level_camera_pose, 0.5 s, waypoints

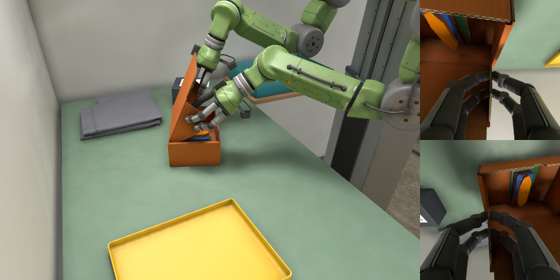R -52 393 911, -40 92 -1, -2 -2 -100, 0, tips 18 -8 144, 18 5 144, -18 6 144, -18 -7 145. L -48 399 713, -80 59 -9, 13 3 -99, 0, tips 18 7 144, 18 -6 143, -18 -6 144, -18 7 144. Base. Camera 540, 0 54 84, 100 0 0
R487598478460592499498498400000t500500500i500500500m500500500r500500500 L488600428420559491513503401000t500500500i500500500m500500500r500500500 B500500500

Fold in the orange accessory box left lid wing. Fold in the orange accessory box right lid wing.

R490603478438578497503499400000t500512495i500483491m500480489r500520489 L491605428408537493509501400000t500484492i500520489m500524486r500476486
